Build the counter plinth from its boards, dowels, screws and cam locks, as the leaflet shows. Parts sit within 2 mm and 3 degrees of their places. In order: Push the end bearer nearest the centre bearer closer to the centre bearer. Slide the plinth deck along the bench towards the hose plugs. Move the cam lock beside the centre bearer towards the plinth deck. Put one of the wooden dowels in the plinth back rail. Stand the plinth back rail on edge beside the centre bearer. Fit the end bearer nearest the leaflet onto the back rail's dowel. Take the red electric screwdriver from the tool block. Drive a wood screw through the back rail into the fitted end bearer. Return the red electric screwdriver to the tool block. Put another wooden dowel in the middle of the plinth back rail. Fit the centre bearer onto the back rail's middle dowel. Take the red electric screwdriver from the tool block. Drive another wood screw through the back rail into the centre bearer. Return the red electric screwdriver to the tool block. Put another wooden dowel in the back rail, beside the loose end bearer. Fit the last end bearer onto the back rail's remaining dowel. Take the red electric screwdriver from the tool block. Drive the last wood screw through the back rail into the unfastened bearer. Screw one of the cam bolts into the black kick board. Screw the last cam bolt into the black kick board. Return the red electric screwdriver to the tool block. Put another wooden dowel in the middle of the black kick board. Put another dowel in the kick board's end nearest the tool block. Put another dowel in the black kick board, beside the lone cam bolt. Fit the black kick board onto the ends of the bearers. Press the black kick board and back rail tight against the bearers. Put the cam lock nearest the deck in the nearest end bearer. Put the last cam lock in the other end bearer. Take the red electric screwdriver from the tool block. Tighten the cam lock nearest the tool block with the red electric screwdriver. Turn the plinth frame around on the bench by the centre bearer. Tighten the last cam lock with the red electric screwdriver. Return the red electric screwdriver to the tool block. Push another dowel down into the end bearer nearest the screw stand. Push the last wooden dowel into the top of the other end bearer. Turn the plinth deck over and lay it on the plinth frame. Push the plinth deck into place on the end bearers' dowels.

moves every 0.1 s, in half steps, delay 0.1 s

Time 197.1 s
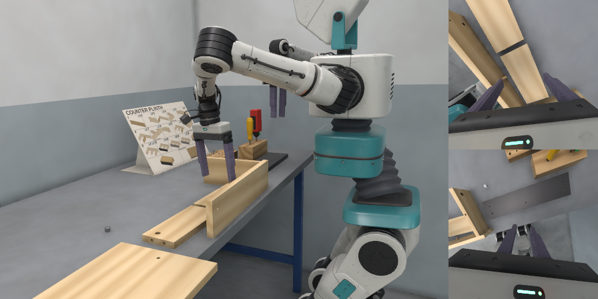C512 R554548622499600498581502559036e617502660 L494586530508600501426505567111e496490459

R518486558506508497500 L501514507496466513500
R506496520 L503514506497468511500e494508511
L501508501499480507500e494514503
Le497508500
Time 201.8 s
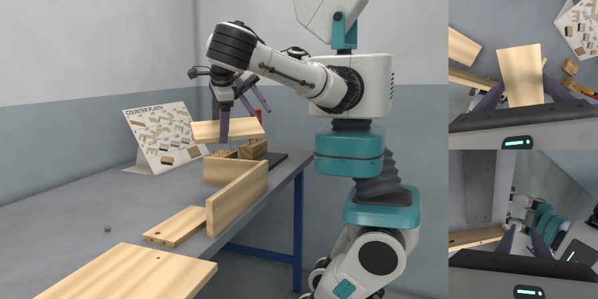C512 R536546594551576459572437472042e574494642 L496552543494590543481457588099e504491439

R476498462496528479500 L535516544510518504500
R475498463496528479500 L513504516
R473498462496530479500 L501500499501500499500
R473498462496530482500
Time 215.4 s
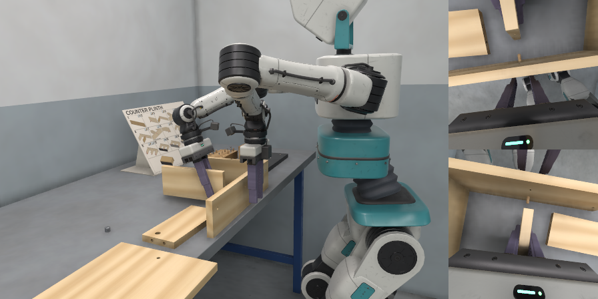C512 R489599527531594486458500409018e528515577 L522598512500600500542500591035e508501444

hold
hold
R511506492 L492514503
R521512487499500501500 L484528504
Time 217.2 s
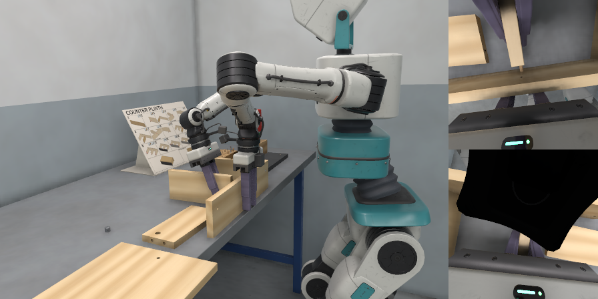C512 R495601524531594485458499409018e528513580 L517604514500600500542500591035e507505446

hold
hold
R504506499
R506506500500500497500
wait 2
R510508499 L501500501
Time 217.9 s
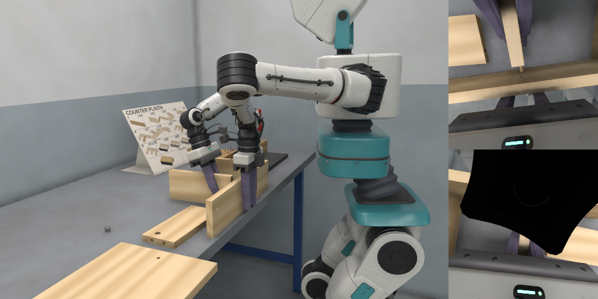C512 R495601524531594484458499409018e528513581 L517604514500600500542500591035e507505446

R514508497
R517508494
R517510494500500497500
R514510494 L497500500
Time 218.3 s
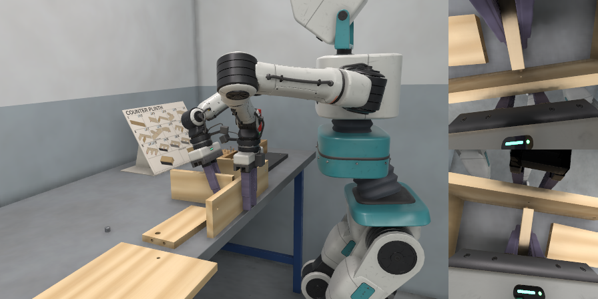C512 R497601523531594485458499409018e528512581 L517604514500600500542500591035e507505447

R517510494500500497500 L496500501
R518510493 L494500503
R518510493500500497500 L492500503
R523510492 L490500504
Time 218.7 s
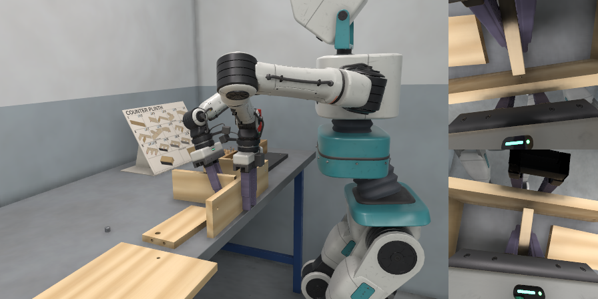C512 R498601523531594485458499409018e528512582 L517604514500600500542500591035e507505447

R524510490 L487500504
R528512489 L486500506
R530512487 L483500506
R533512487 L482500507
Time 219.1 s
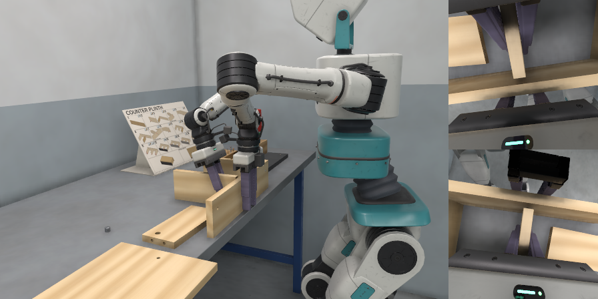C512 R499601522531594485457499410018e528511582 L517604514500600500542500591035e507505447

R535512485 L479500510
R538512485 L476500510
R540512483 L475500508500498500500
R543512480 L473500510
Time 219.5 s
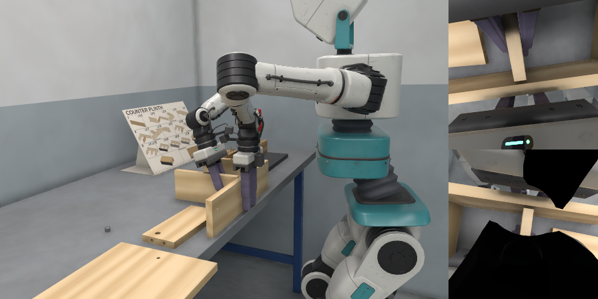C512 R500601522530594484457499410018e528510583 L517604514500600500543500590035e507505447

R547514479 L472500511
R544512479
hold
hold
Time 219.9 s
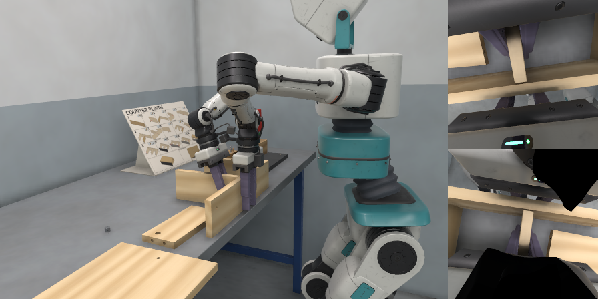C512 R501602522530594484457499410018e528510583 L516604514500600500543500590035e507505447

R533510485 L477500508
R528508486 L483500506
R523506489 L489500503e499494507
R518504490e497512494 L494500500
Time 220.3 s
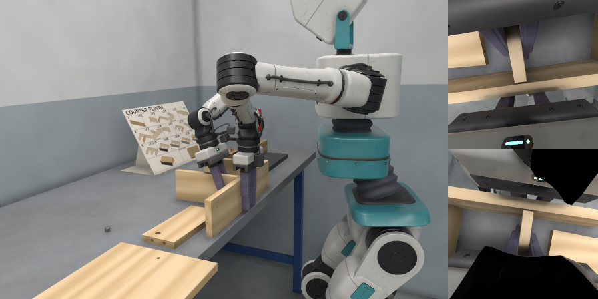C512 R501602522531594484457499410018e528510583 L516604514499600501543500590035e507504447

R513502493e499510496 L500500500
R507500496 L501500499
R501498499 L501500499
R497498500500500497526 L503500497
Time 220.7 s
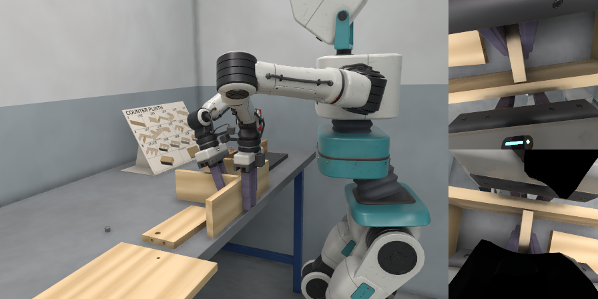C512 R502602521531594485457500410018e528511583 L517604514500600500542500591035e507504447

R496496501 L510500496
R496494501 L516500493
R500478500 L518500490
R501460499 L518500490
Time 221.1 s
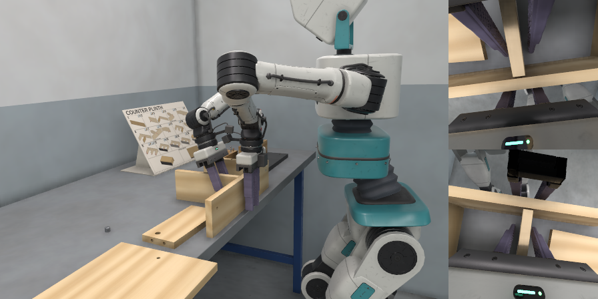C512 R501599521532593485457500410044e528510583 L520604513500600500542500591035e507504446

R500450500 L511500494
R500452503
R499470501
hold
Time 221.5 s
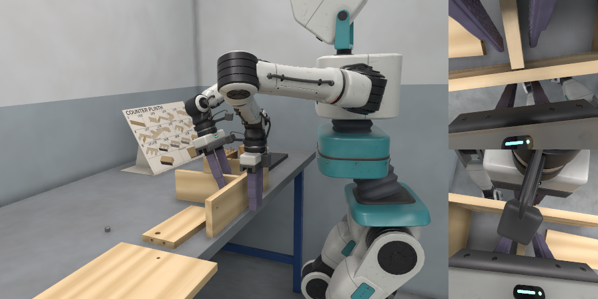C512 R501590522532594485457500410044e528505584 L521604512500600500542500591035e507504446

hold
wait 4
R500502500
hold
hold
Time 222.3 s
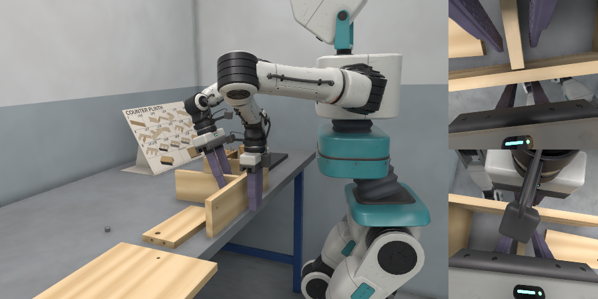C512 R501590521532593485457500410044e528505584 L521604512500600500542500591035e507504446

hold
R501464501 L500466500
R501428501 L500430500
R500418508499496501500 L501416501e516450485
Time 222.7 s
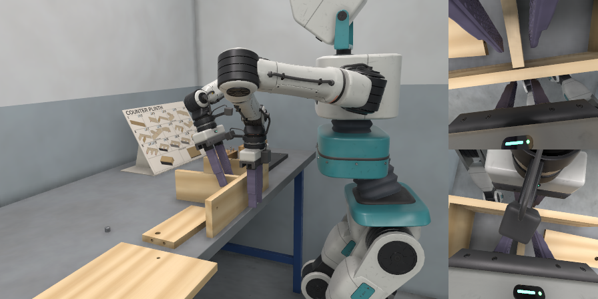C512 R501585522532593485457500410044e529503584 L521599512500600500542500591035e508503445

R500430514497490503522 L503418500e517450486
R496452524494480506500 L500418500
R497472531493470507500 L500418500
R496480535491466508500 L500412500
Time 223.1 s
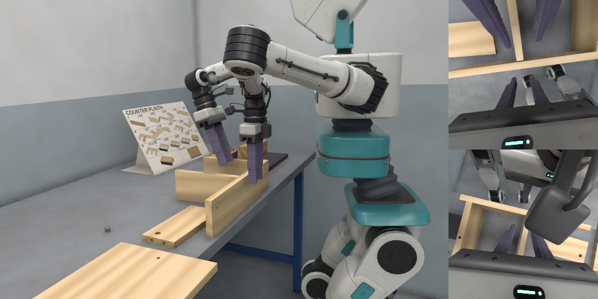C512 R500572526531594486468496405044e531495588 L521581512500600500542500591035e512492441

R496482541490464510500 L499412501
R496482552489458511500 L500444500e516472493
R494478562486448514500 L500480500
R491476568487442516500
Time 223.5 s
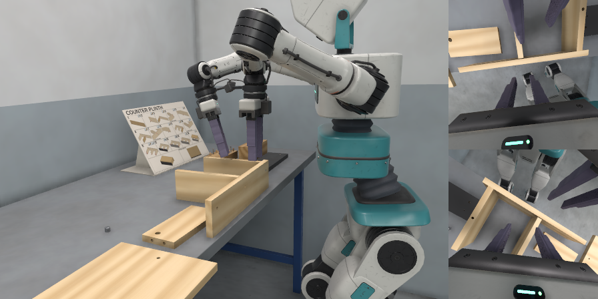C512 R499567536527595486499486401066e532492597 L521566512500600500542500591035e516485438

R491474571489440514500 L499500501
R493474569489440514500
R493474569490440516500
R493474569491440514500
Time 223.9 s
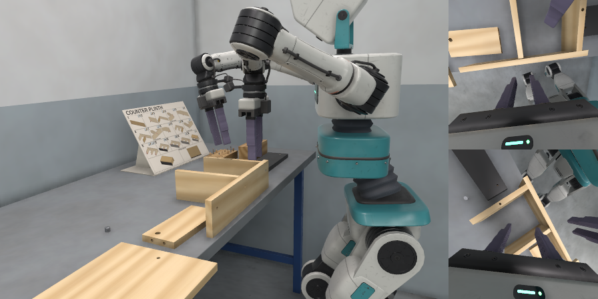C512 R497561553520597488550480416066e537490614 L521566512500600500542500591035e516485438

R493474569493440513500e524492544
R491474571493438513500e524492541
R493474572494438511500
R493474572494438511500
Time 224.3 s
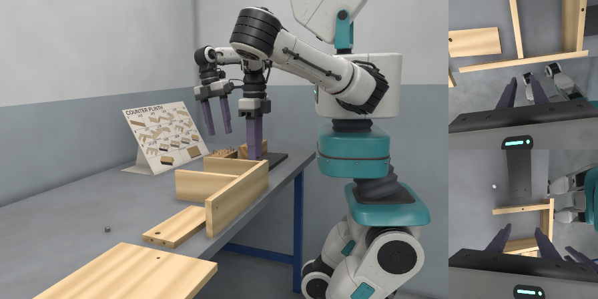C512 R495556567515598490581482444066e542489621 L521566512500600500542500591035e516485438

R493474572496438510500
R493474572496438510500
R491474571499438510500
R493472572499438510500
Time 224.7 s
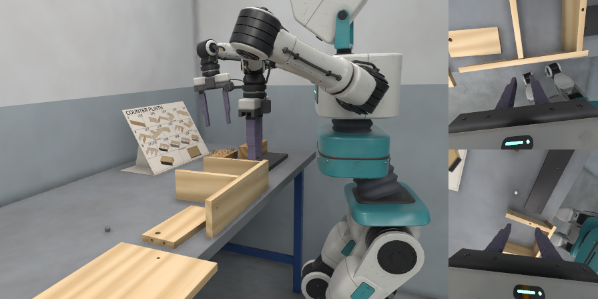C512 R494550583511599493599489487066e547490630 L521566512500600500542500591035e516485438

R493472572499438507500
R493474572499438507500
R493474572500438508500e523494520
R493472572501436507500
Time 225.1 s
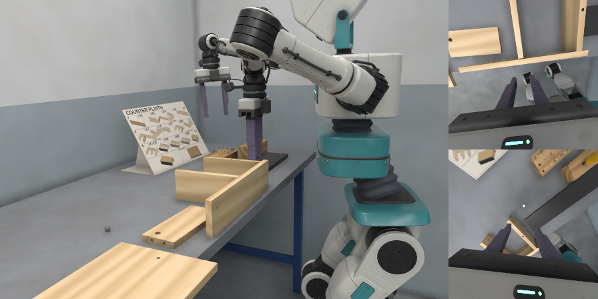C512 R491543601506600496592496539066e553490637 L521566512500600500542500591035e516485438

R494470574501436507500
R491472574500436506500
R491474574501438504500
R494474574503438503500
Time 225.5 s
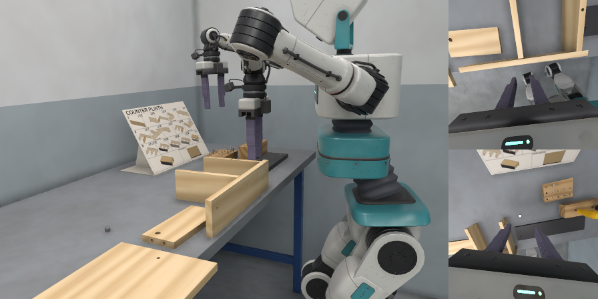C512 R490537615503600497568500574066e556490640 L521566512500600500542500591035e516485438

R494472574503436503500
R493472575501436504500
R493474569501440504500
R497484542503464503500
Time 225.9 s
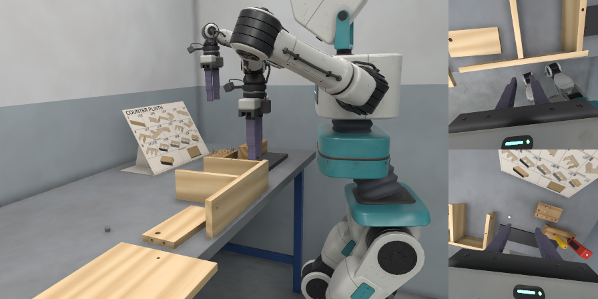C512 R488531632501600499527501596066e558490641 L521566512500600500542500591035e516485438

R499494513
R499500499503498500500
R499500499
R500500500500500500500
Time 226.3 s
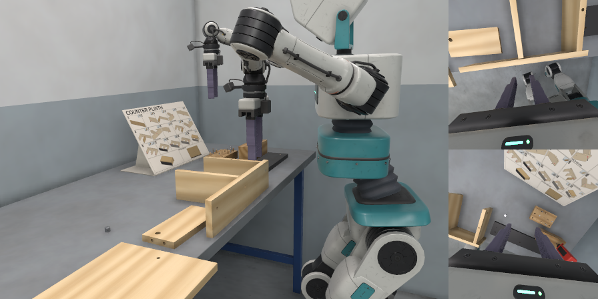C512 R488530635500600501516499599066e558489641 L521566512500600500542500591035e516485438

hold
hold
B500500496
B500500486
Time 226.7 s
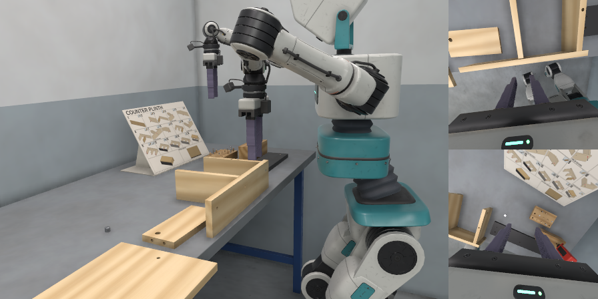C512 R488530635500600500516500599066e558489641 L521566512500600500542500591035e516485438

B500500473
B500500459
R503500503 B500500447
R503500503 B500500437
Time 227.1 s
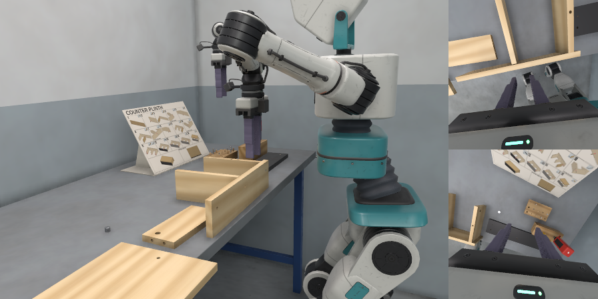C512 R499530646500600501526499597066e567489644 L520566520500600500551500586035e510485445

L501500501 B500500431
B500500429
R500500500 B500500430
B500500433
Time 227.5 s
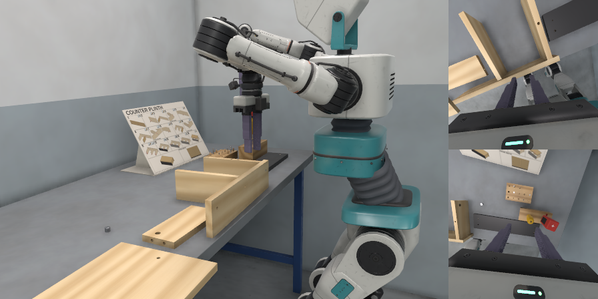C512 R532530668500600500548500588066e600490650 L522566541500600500570500572035e493485473

B500500439
B500500448
B500500460
R499500499 B500500474
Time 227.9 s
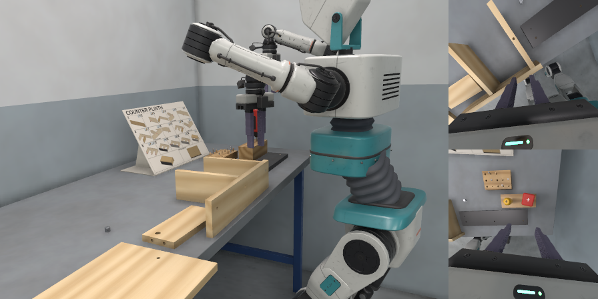C512 R556530678500600500562500579066e620490650 L526566554500600500580500560035e486485492

R496500499 B500500488
L499500499 B507500498
B522500501
B537500501
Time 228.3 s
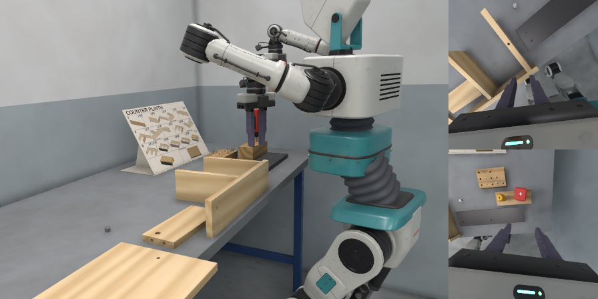C512 R558529680500600500563500578066e622490650 L525565557500600500581500558035e485485495

B545500501
B544500500
B534500500
B517500500
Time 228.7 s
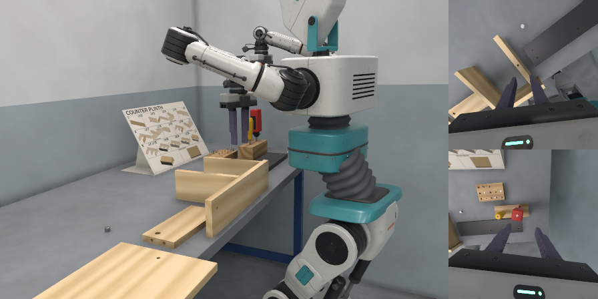C512 R543530693500600500563500578066e608490662 L511566569500600500581500558035e471485506

hold
hold
hold
hold
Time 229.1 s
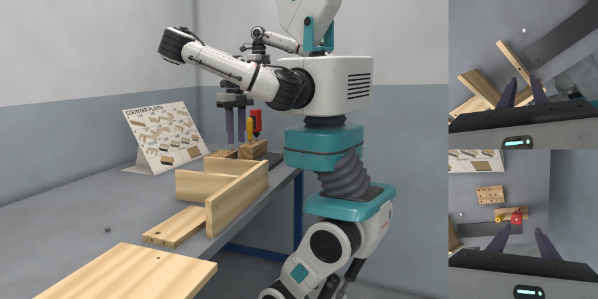C512 R542530694500600500563500578066e605489664 L509565570500600500581500558035e468485509

hold
hold
hold
hold
R492530491
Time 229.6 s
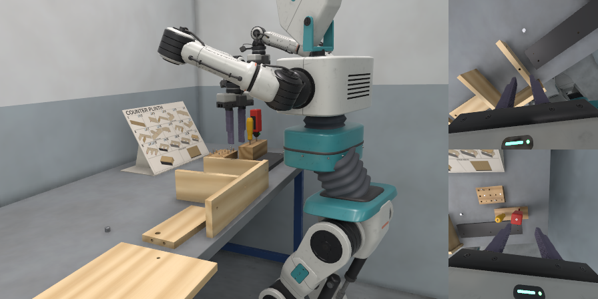C512 R541530694500600500563500578066e605489664 L509566571500600500581500558035e468485509

R486558483
R483570480
R483562483
R490538490
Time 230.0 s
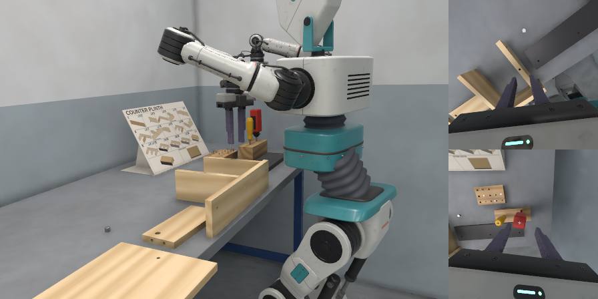C512 R539540691500600500563499578066e606494666 L509566571500600500581500558035e468485509

hold
hold
hold
R500500500
R500506500
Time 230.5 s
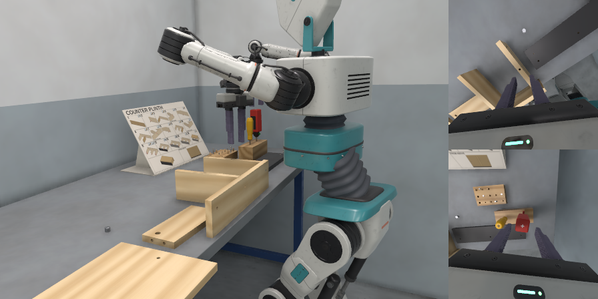C512 R538545690500600500563500578066e607496667 L509566571500600500581500558035e468485509

R497532500
R496560501
R496574501500502500500
R496574501
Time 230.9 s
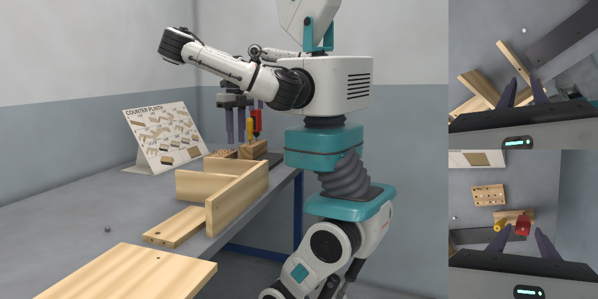C512 R537552690500600500563499578066e607499668 L509566571500600500581500558035e468485509

R497574500
R500572500
R500568500
R500562500e503518503
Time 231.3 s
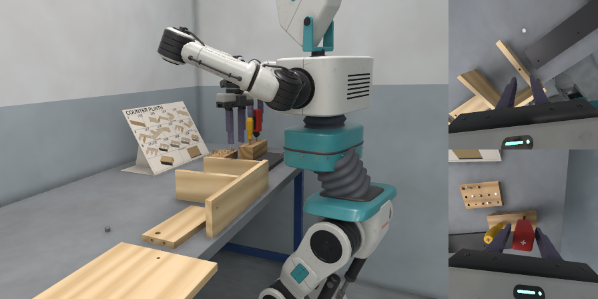C512 R537568690501600500564499577066e608506669 L509566571500600500581500558035e468485509

R500550500
R500534500
R500518500
hold
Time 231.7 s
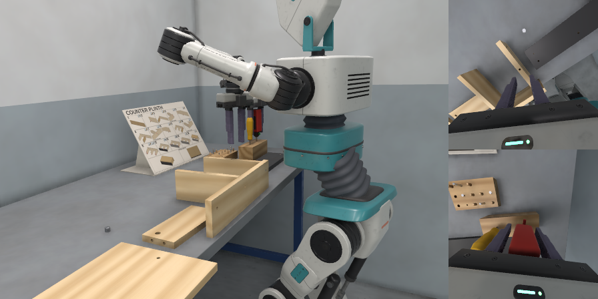C512 R537579690500600500564499577066e609510669 L509566571500600500581500558035e468485509

hold
R500500500500500500460
R500500500500500500460
R500500500500500500460
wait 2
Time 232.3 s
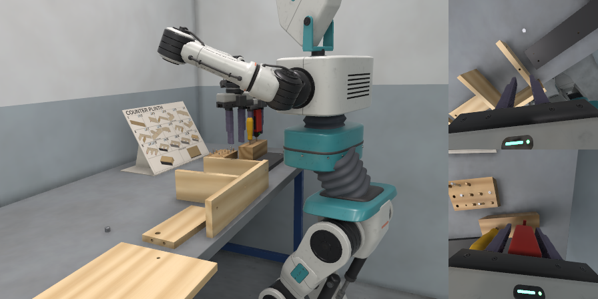C512 R537580690500600500564500577056e609510669 L509566571500600500581500558035e468485509

R500500500500500500460
R500500500500500500490
R500500500500500500490
R500500500500500500490
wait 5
R500472500
R500446500
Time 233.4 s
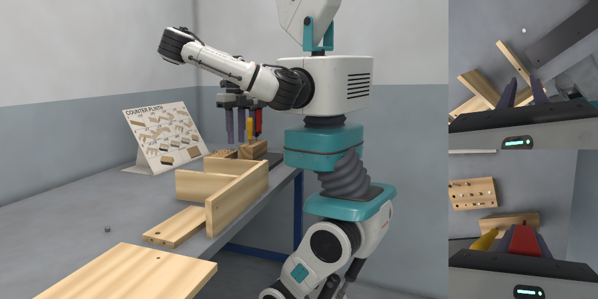C512 R537580690500600500564499577042e609509669 L509566571500600500581500558035e468485509

R499432499
R499432499
R500430500
R494430497
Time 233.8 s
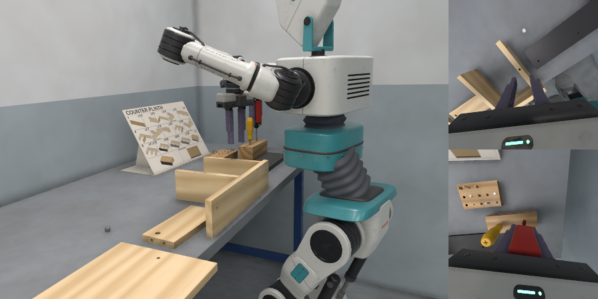C512 R537567690500600500564499577042e609505669 L509566571500600500581500558035e468485509

R469436480500506500500
R442444462500510500500
R425450450501514499500
R415460446500516500500
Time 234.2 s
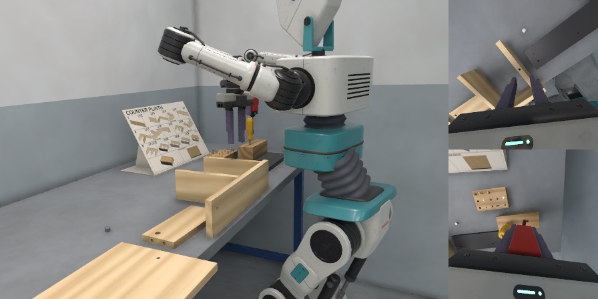C512 R530554686500600500567500574042e602500667 L509566571500600500581500558035e468485509

R413478443500516500500
R413498443501516501500
R414520444501516501500
R417536447500514503500
